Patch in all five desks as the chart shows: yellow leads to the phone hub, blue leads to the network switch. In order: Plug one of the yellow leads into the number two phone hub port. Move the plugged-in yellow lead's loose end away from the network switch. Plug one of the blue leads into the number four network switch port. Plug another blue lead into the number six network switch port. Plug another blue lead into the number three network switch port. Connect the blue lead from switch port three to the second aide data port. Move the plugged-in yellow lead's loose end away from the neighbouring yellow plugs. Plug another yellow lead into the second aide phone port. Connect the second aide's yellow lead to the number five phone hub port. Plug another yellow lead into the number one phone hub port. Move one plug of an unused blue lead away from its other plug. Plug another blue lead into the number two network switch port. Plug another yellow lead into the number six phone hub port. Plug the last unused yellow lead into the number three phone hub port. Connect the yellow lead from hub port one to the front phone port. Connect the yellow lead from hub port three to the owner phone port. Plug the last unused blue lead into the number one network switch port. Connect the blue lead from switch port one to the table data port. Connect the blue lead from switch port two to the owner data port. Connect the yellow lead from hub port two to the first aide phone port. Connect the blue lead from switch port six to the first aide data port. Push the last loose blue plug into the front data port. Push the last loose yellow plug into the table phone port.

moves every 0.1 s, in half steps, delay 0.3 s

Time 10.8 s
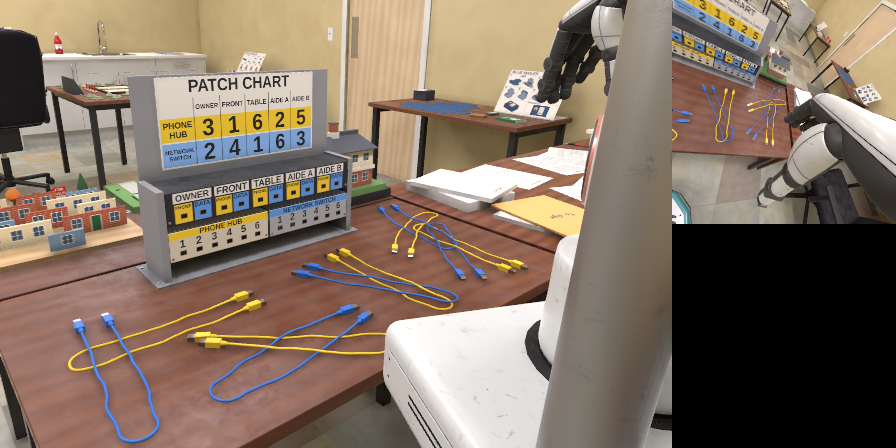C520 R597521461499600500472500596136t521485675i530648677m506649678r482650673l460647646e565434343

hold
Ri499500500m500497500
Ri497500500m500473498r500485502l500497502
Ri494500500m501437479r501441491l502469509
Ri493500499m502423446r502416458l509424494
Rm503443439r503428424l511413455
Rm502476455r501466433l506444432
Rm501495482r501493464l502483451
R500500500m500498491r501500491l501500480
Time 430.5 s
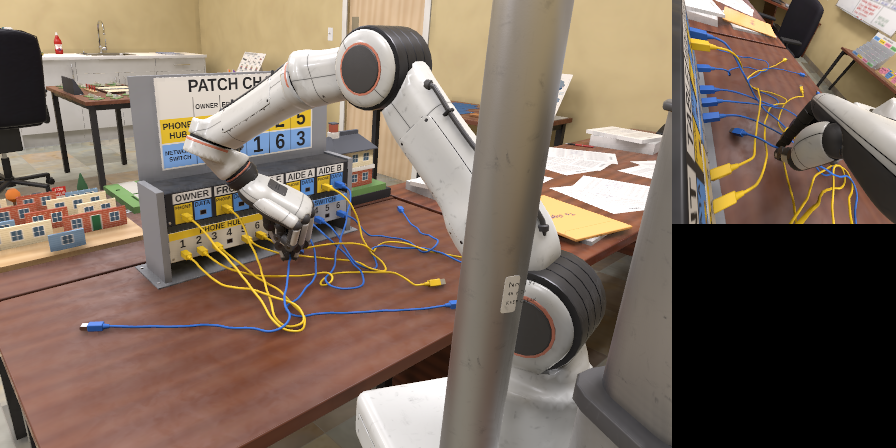C520 R479609503502598520600500492000t520558677i524575679m509564589r486560580l469559572e517510426

R506454483
R509450480
R512448478500502500500
R514450477
R518452478
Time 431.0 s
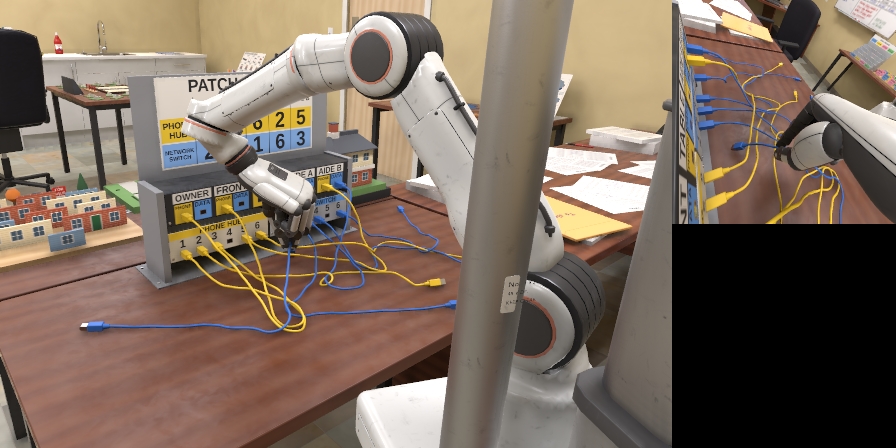C520 R480597498501598520600500492000t520558677i524575679m509564589r485561580l469559572e521505421

R518454478
R515460481
R512470484
R511480490
R508486494500502500500
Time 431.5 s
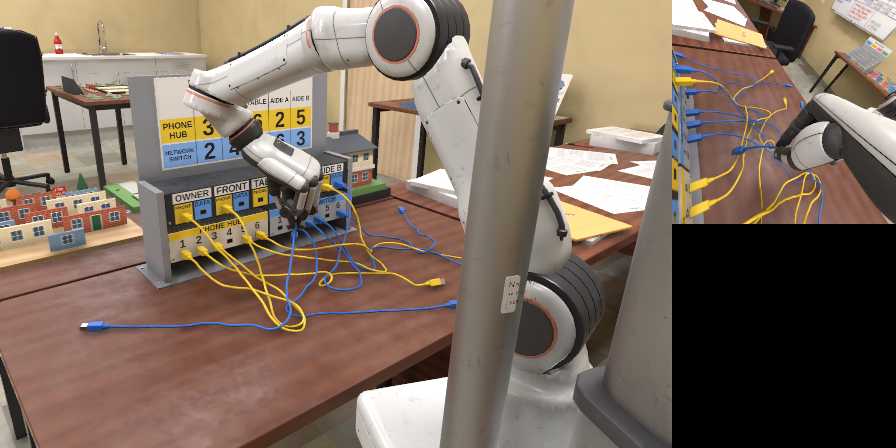C520 R484585492501598520600501491000t520558677i524575679m509564589r485561580l469559572e527499416

hold
hold
R502500499
hold
hold
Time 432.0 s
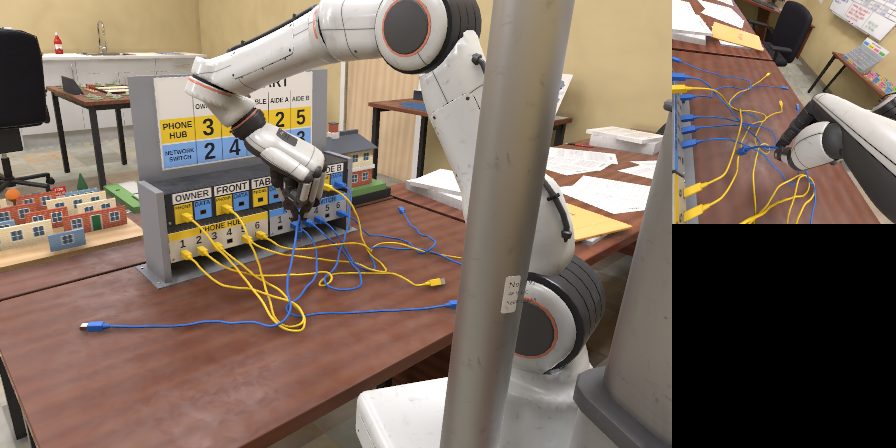C520 R485583491501598520600500490000t520558677i524575679m509564589r485561580l469559572e529497414

hold
hold
hold
hold
hold
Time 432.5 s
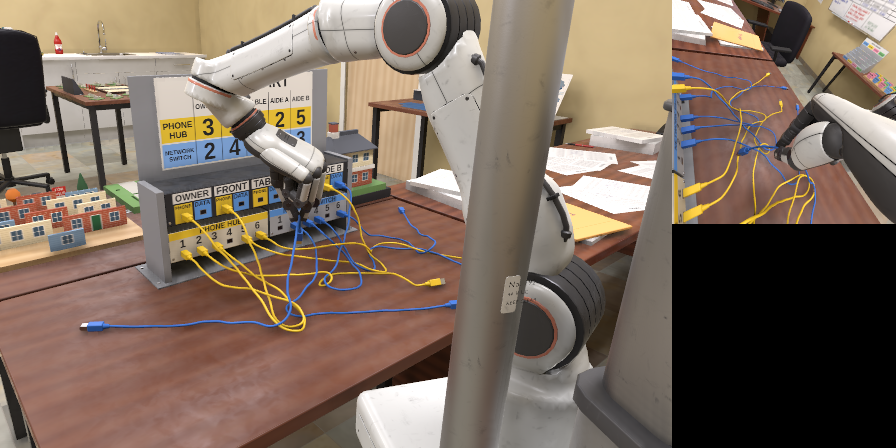C520 R485583491502598520600500490000t520558677i524575679m509564589r485561580l469559572e529498414

hold
hold
hold
hold
hold
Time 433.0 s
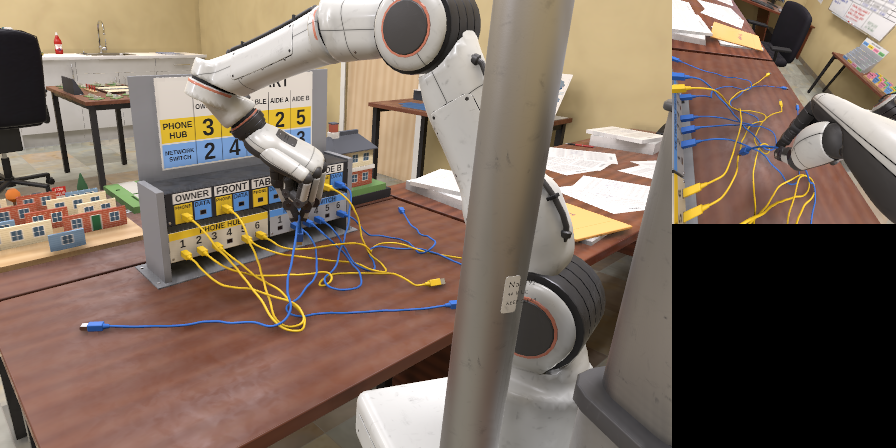C520 R485583491502598520600500490000t520558677i524575679m509564589r485561580l469559572e529498414

hold
hold
R509496490
R516496477
R524494463
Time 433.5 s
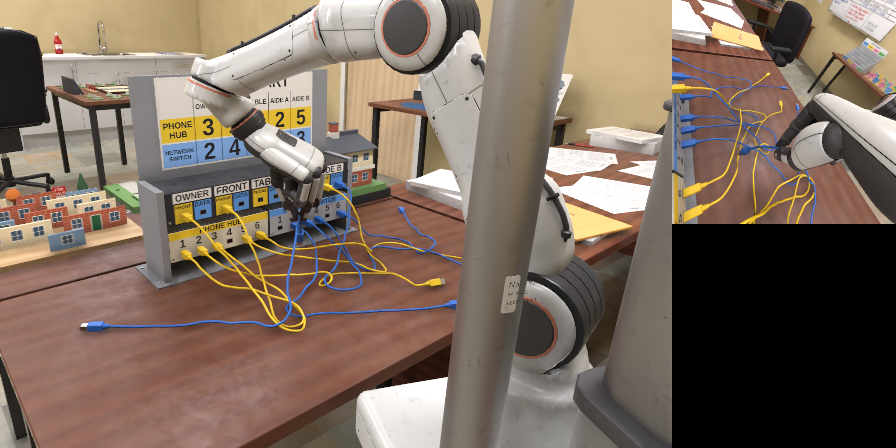C520 R485583491502598520600500490000t520558677i524575679m509564589r485561580l469559572e529498414

R530492452500498500500
R539492442
R543492434
R542494430498498500500
R539498427
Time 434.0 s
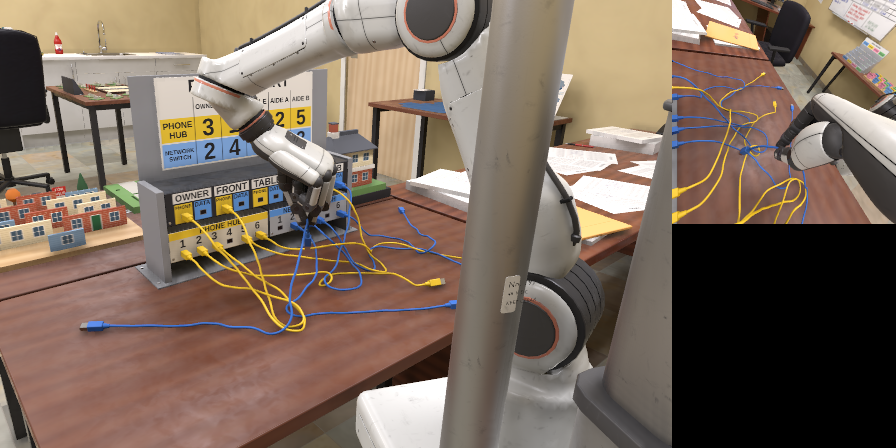C520 R493582479501598520600501492000t520558677i524575679m509564589r485561580l469559572e537492406

R537504427499498498500
R533510424
R531514423
R529516425498498500500
R527516424
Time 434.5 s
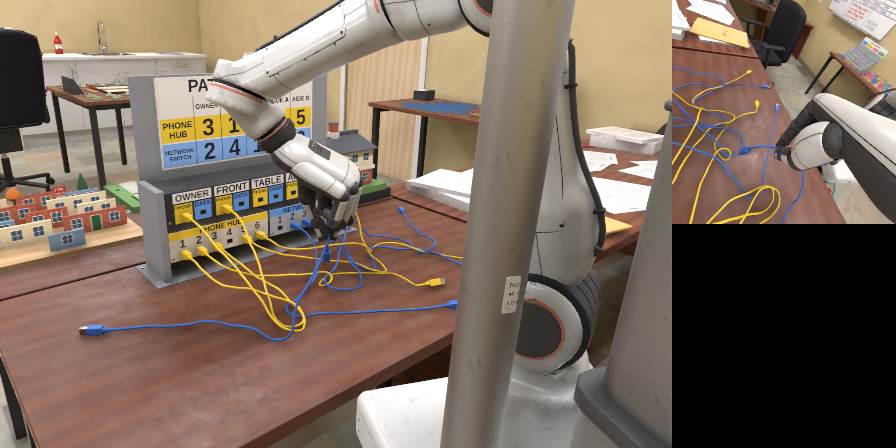C520 R502583459501598521600500494000t520558677i524575679m509564589r485561580l469559572e550486394

R527516426
R522516437
R516512452
R511508466
R508506477498498500500
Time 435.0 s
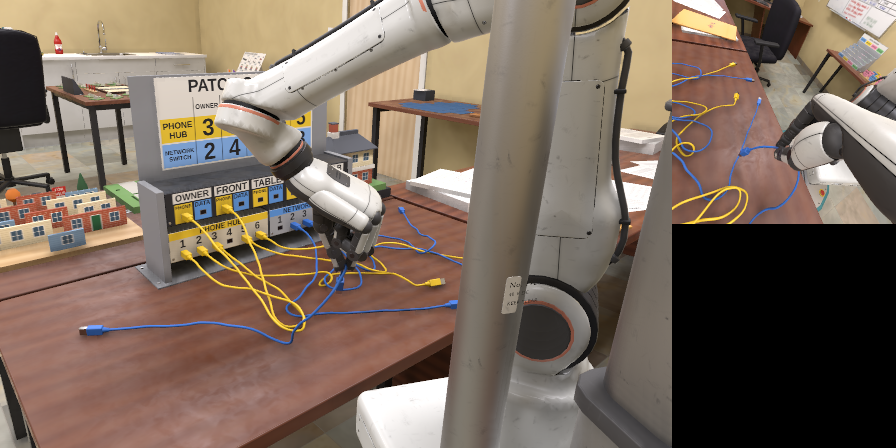C520 R509588440501598521600500495000t520558677i524575679m509564589r485561580l469559572e561485387

R505502489
hold
hold
R502500500498502500500
hold
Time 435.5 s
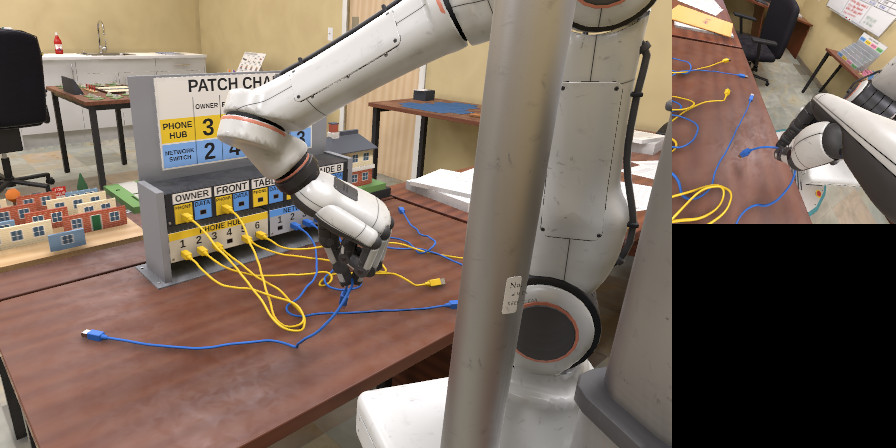C520 R510589436501598520600500496000t520558677i524575679m509564589r485561580l469559572e564485386

hold
hold
hold
hold
hold
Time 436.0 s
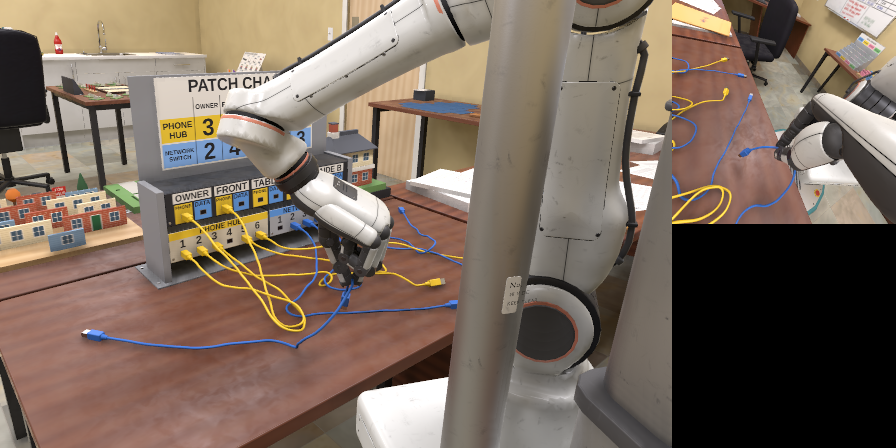C520 R510589436501598520600500495000t520558677i524575679m509564589r485561580l469559572e563485386

hold
hold
hold
R499504496
R496512491
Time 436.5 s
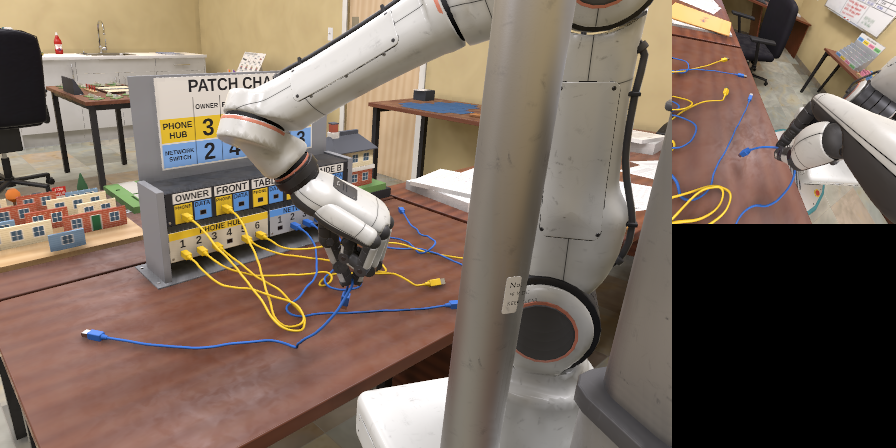C520 R510589436501598520600500495000t520558677i524575679m509564589r485561580l469559572e563485386

R492518484500502500500
R491524479500504500500
R488530474500506500500
R486536472500508502500
R485538469500508502500
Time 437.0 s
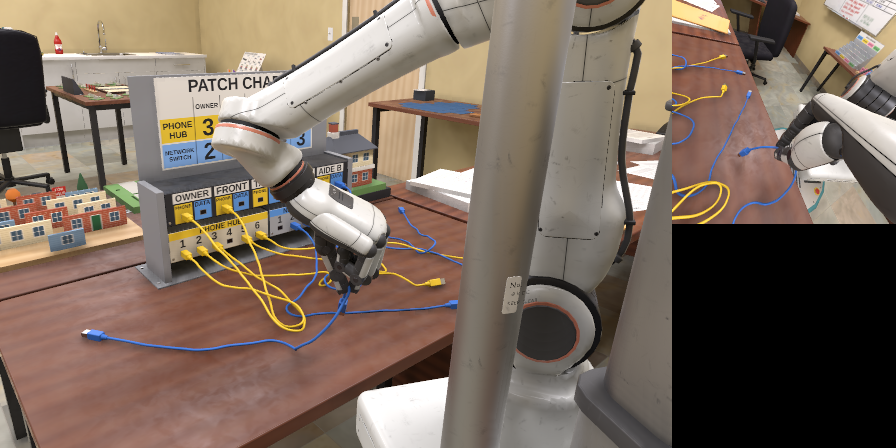C520 R508594432502598520600499493000t520558677i524575679m509564589r485561580l469559572e560485387

R484538471498508501500
R484540473498510501500
R485540476498510501500
R487542476500508502500
R489542479500508502500
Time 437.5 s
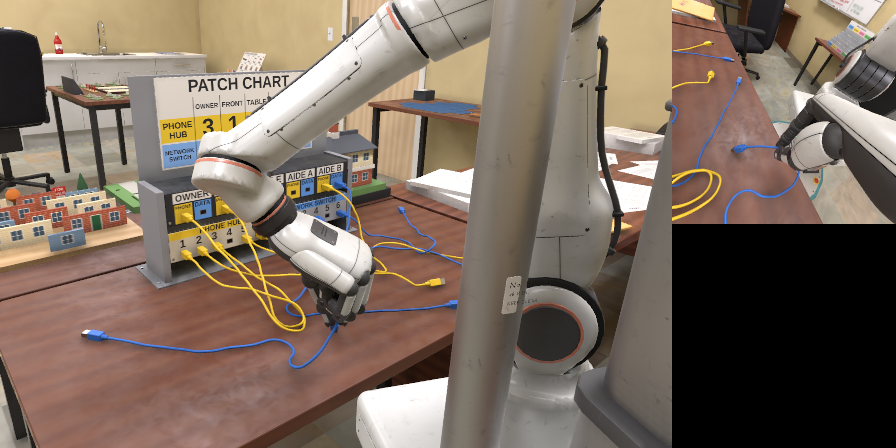C520 R503605424504598520599499484000t520558677i524575679m509564589r485561580l469559572e550486389

R492536484497506503500
R496528491497504503500
R500520494
R499514496
hold
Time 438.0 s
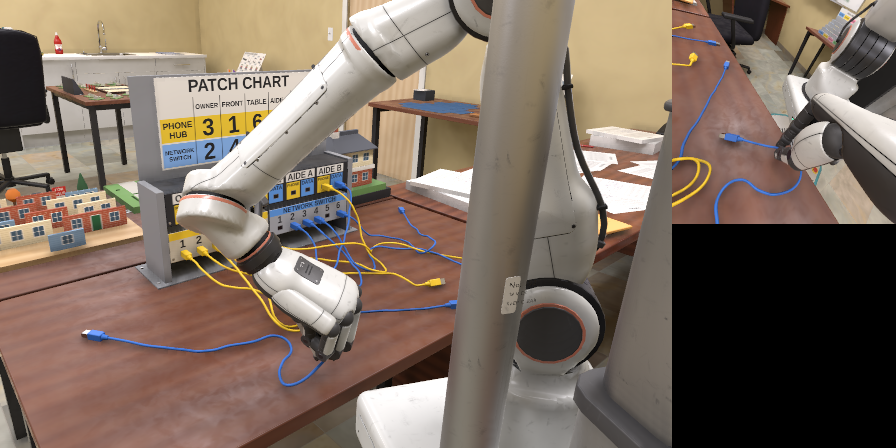C520 R501615419505598520598500478000t520558677i524575679m509564589r485561580l469559572e541488391

hold
hold
hold
hold
hold
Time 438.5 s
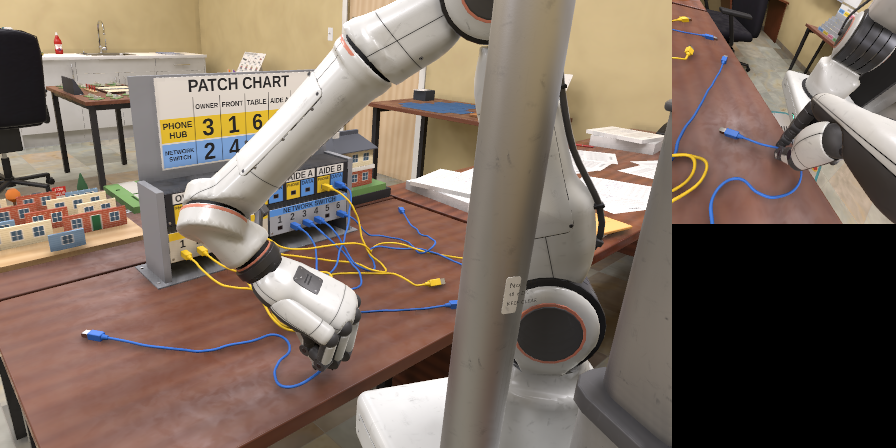C520 R500617419504598520598500478000t520558677i524575679m509564589r485561580l469559572e540488391

Ri502485495
Rt502508497i501491497m500499502r500499502l501499502
Rt502493499i499506499m500499508l501498505
Rt501481500i497520500m500498514r500497507l501498507
Rt501479500i497523499m500499512r500497512l501497509
Rt500483500m500500507r500498510
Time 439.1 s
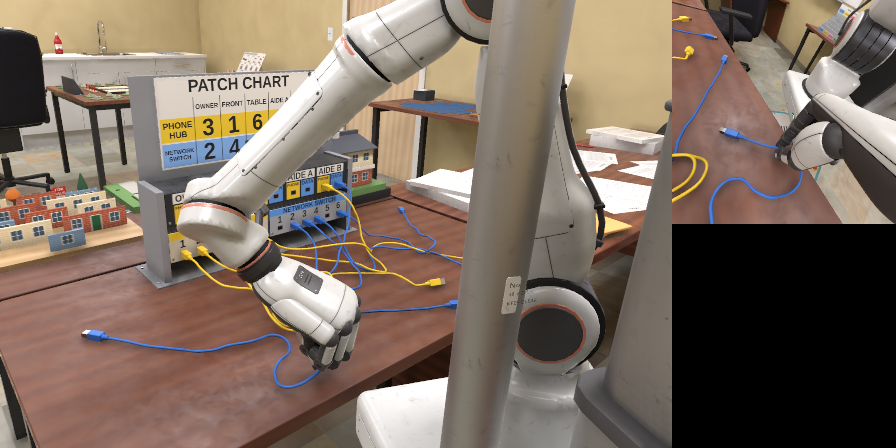C520 R500617419504598519598500478000t520556677i524575679m509563592r486560581l469558574e540488391

Rt500493500i499507500m500500503l501499505
Rr500500502
hold
Ri500499500
hold
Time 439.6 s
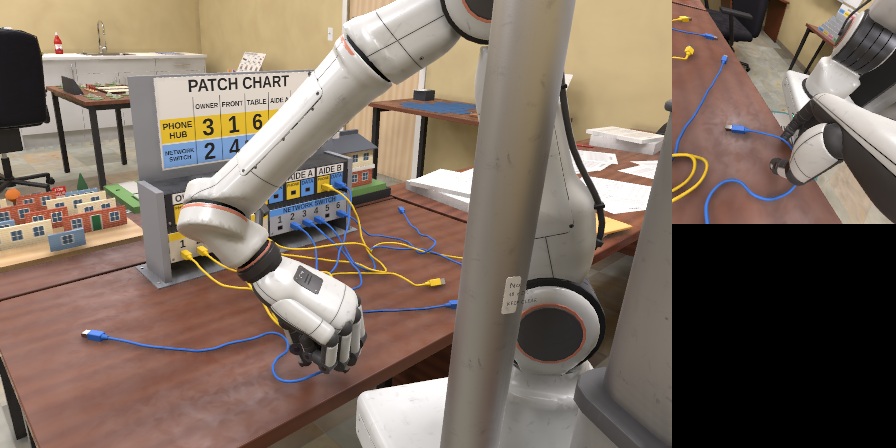C520 R500617419504598519598500478023t521535676i521597678m509562604r486557593l470555584e540488391

R501494504
R501488511
R503482519500498500500
R505482528
R506486541500498500500
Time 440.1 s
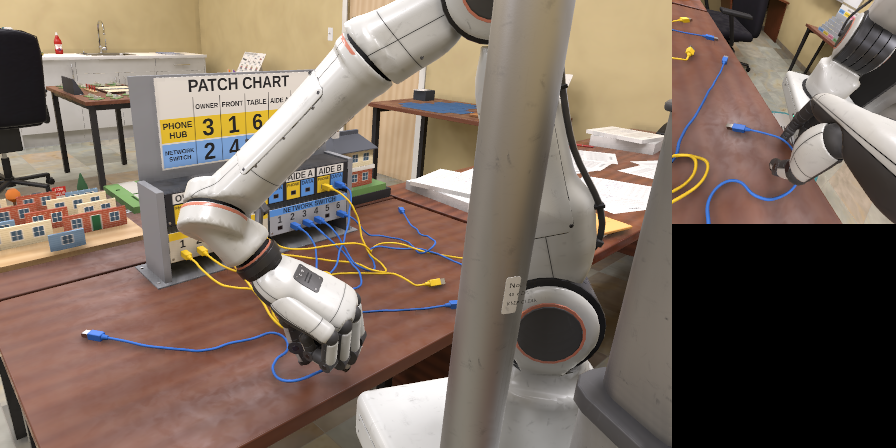C520 R500615420504598519598500479023t521535677i521597678m509562605r486557594l470555584e541488391

R506490551500496500500
R505494555502494500500
R505498555
R507500547502496499500
R505500538
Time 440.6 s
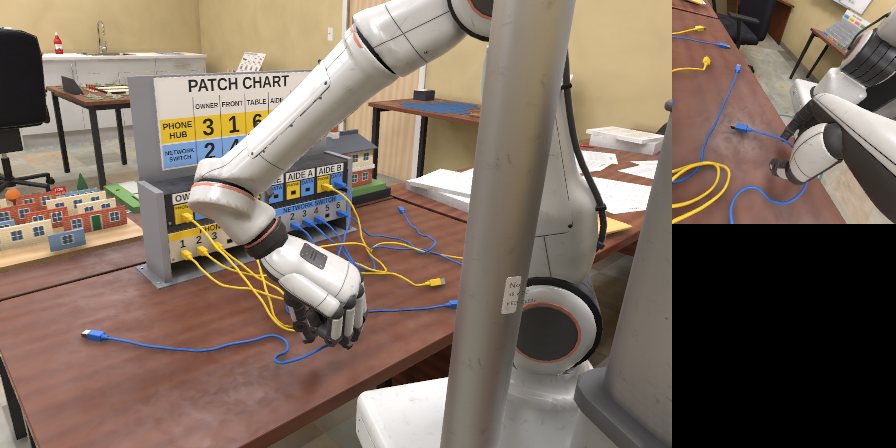C520 R501612433503598519598501482023t521535677i521597678m509562605r486557594l470555584e543488393

R503498528
R504498517
R504500509500498500500
hold
hold
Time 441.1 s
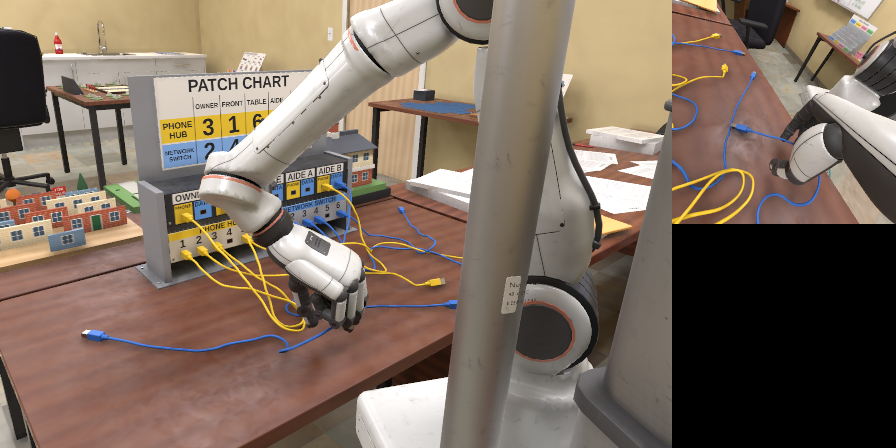C520 R502612441503598519599500484023t521535677i521597678m509562605r486557594l470555584e542488396

R507502496t500499500i500501500
R511506490t500494500i500506500
R513508489t500488500i500512500
R513508491t500488500i500512500
R513508489
